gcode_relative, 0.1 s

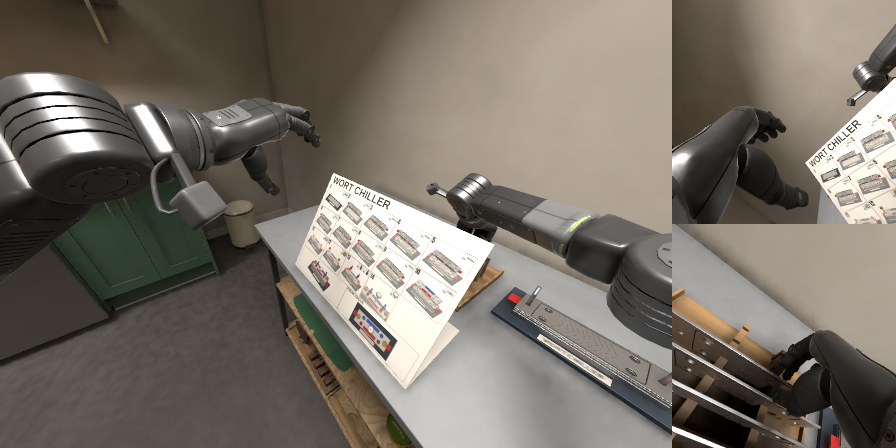R 738 -365 74, 0 0 -100, 56 -83 0, 13, tips 15 33 124, 23 61 126, 6 62 126, -10 40 66, -22 40 59. L 557 72 372, 70 -25 -67, -43 60 -67, 84, tips 15 3 124, 21 -96 126, 4 -96 125, -13 -97 122, -28 -97 106. Base. Head 1 18. Camera 210 1 476, 85 1 -53, 1 -100 0

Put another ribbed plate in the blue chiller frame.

T1 G91 G1 X-0.5 Y-0.1 Z0.7 A0.0 B0.0 C0.0 S15.1
